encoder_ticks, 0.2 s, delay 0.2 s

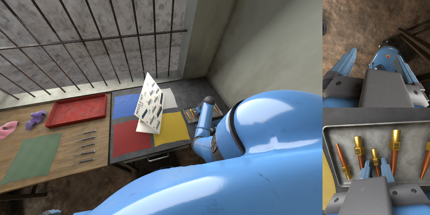R joints 46 13 87 7 -93 -42, 423 -527 861, 17 -1 -99, -5 -100 0, 25. L joints 73 0 108 0 -108 -28, 180 550 883, 0 0 -100, 71 -71 0, 94. Torso joints 745. Base. Head -25 54. Camera 97 -30 1661, 53 -24 -81, -41 -91 0
2566,2192,3041,2125,994,1568,25,2883,2045,3274,2046,823,1725,94,745,0,0,2048,1769,2665

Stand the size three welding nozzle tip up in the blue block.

2566,2192,3036,2125,997,1568,0,2882,2045,3274,2046,823,1725,94,745,0,0,2048,1769,2665
